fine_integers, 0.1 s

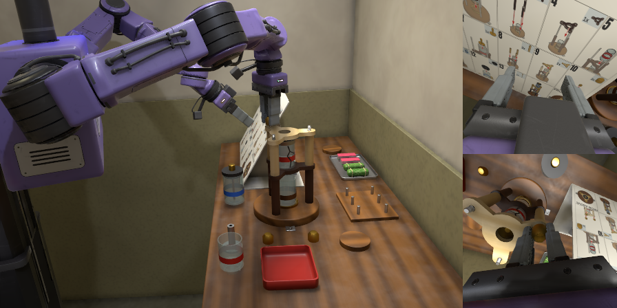R 552 40 243, 0 0 -100, -21 98 0, 23. L 556 270 187, 71 -4 -71, -5 -100 0, 80. Camera 172 -906 541, 25 90 -36, 95 -30 -7
55161,4004,24348,3269,-31226,-56,2340,55564,27024,18731,28798,-766,11920,7994

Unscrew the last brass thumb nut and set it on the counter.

55081,3984,24532,3922,-31161,-48,1240,55553,27035,18732,28798,-770,11921,7994
